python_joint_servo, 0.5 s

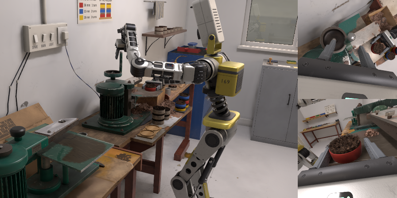R joints 47 33 -55 65 147 -80 82, 466 -70 953, -23 97 0, 97 23 0, 84. L joints 91 32 -55 84 79 -94 10, 564 131 1176, 42 -32 -85, -61 -79 0, 60. Torso joints 419. Base. Camera -474 1751 1518, 44 -85 -30, -88 -47 5
right.servo_j([0.821, 0.575, -0.963, 1.135, 2.559, -1.392, 1.431])
right.gripper.move(0.084)
left.servo_j([1.581, 0.560, -0.952, 1.459, 1.381, -1.641, 0.178])
left.gripper.move(0.060)
torso.move(0.419)
base.move(0.000, 0.000, 0.000)

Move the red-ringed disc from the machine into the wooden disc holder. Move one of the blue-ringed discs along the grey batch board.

right.servo_j([0.825, 0.467, -0.842, 0.996, 2.476, -1.204, 1.450])
left.servo_j([1.584, 0.559, -0.952, 1.455, 1.382, -1.643, 0.177])
torso.move(0.417)
